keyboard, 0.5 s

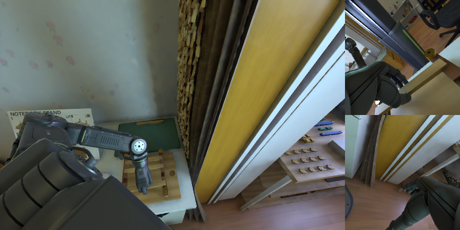R 312 862 -93, -3 100 -9, 31 10 95, 81, tips 13 -10 103, 18 89 104, 3 90 105, -11 90 102, -24 88 86. L -127 654 210, 7 100 -4, -20 6 98, 15, tips 12 -25 104, 20 -52 105, 5 -53 105, -9 -36 47, -18 -35 43. Base. Head 35 45. Camera 1494, 0 70 71, 100 0 0

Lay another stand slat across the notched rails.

L> f8 k1 j4 x15 thumb 1 1 1
